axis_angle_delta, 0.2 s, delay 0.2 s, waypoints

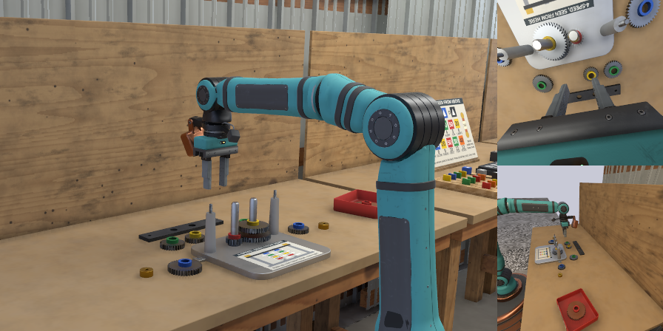R 664 -68 157, 0 0 -100, 3 100 0, 44. Camera -459 1051 525, 66 -73 -20, -74 -67 3

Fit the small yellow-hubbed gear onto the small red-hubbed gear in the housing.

position: 3.1 2.1 -3.7; rotation: 0.45 0.03 -0.89 0.5
